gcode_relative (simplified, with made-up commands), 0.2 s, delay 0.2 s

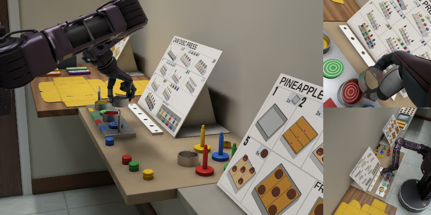R 536 -18 92, -1 0 -100, 97 -24 -1, 49, tips 13 7 105, 20 69 105, 5 69 105, -9 35 47, -18 35 43. Base. Camera -443 -1050 463, 73 63 -27, 66 -75 1

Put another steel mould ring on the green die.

G91 G1 X3.5 Y25.4 Z-13.9 A0.0 B-0.1 C-0.2 S34.1
